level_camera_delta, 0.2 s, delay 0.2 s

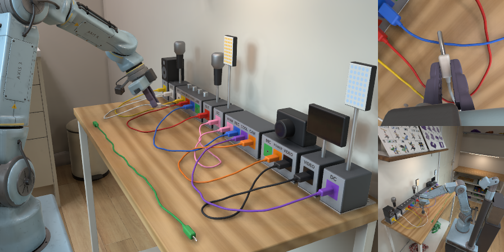R -108 339 1162, 49 87 -8, -16 0 -99, 13. Base. Camera 1211, 0 34 94, 100 1 0

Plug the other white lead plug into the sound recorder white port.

R502503586501452500487 B500500500
